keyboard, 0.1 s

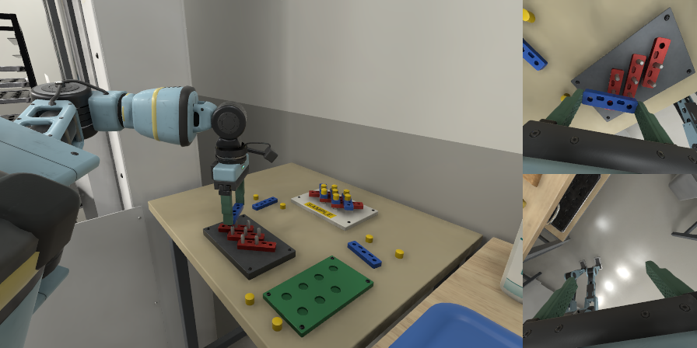R 102 92 -374, 0 100 0, 1 0 -100, 110. L -68 319 598, -1 100 0, -21 0 -98, 81. Base. Camera 388, -1 36 93, 100 2 0

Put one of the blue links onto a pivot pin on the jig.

L> s1 x10
